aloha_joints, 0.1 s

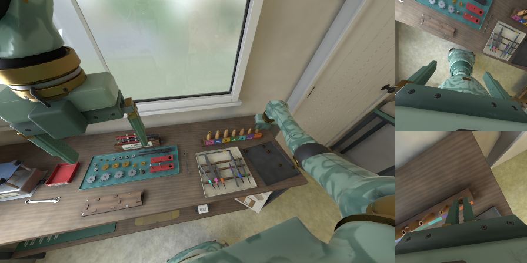R joints 46 35 -5 47 53 -81 27, 581 -555 785, 33 -14 -93, -39 -92 -1, 11. L joints 145 29 -105 120 158 -95 111, 335 89 1157, 1 -1 -100, 0 -100 1, 110. Torso joints 314. Base. Camera 147 -21 1350, 66 -21 -72, -30 -95 0
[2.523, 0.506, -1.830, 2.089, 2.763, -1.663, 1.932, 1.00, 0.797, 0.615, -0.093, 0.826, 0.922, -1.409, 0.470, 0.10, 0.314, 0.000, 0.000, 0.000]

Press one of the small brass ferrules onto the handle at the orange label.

[2.520, 0.493, -1.831, 2.069, 2.769, -1.670, 1.928, 1.00, 0.836, 0.594, -0.116, 0.705, 0.900, -1.337, 0.406, 0.00, 0.312, 0.000, 0.000, 0.000]
